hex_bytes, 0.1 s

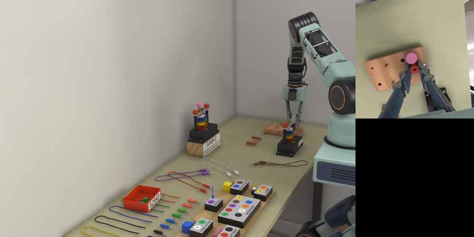R 501 643 1822, 0 100 1, 86 0 -51, 20. Base. Camera 1358, -1 31 95, 100 5 0

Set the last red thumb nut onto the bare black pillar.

7FD8027C880280078FE8F800800800
